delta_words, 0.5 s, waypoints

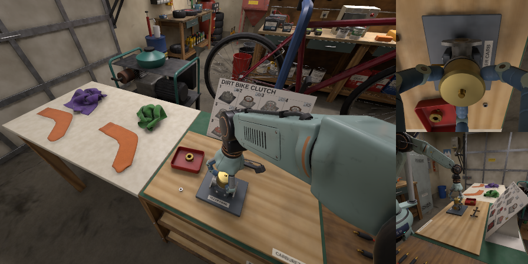R 96 506 299, 0 100 1, -83 0 -56, 54, tips 0 -35 140, 30 18 138, -30 18 138. Base. Camera 615, 0 69 73, 100 0 0

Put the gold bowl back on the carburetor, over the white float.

R right 1 down 1 open 17t500490507i509505509m492505509
